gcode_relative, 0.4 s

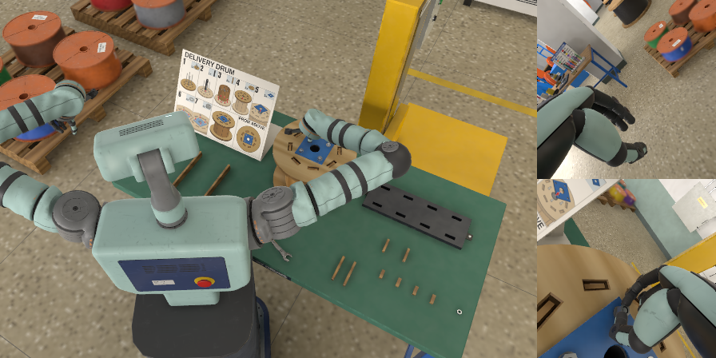R 469 -366 197, 2 1 -100, 97 -24 2, 3, tips 15 27 90, 17 48 91, 5 38 53. L 398 376 349, 0 0 -100, -41 -91 0, 27, tips 13 -20 104, 18 -59 105, 3 -59 105. Base. Camera -466 -208 1289, 57 -1 -82, -3 -100 -1

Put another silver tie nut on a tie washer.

T1 G91 G1 X-1.8 Y-0.9 Z0.0 A-0.1 B1.3 C-45.9 S0.0
T1 M100 (thumb) -0.1 -1.4 0.8
T1 M100 (index) 0.1 1.2 1.2
T2 G91 G1 X0.3 Y0.5 Z-0.3 A0.0 B0.0 C0.0 S26.6
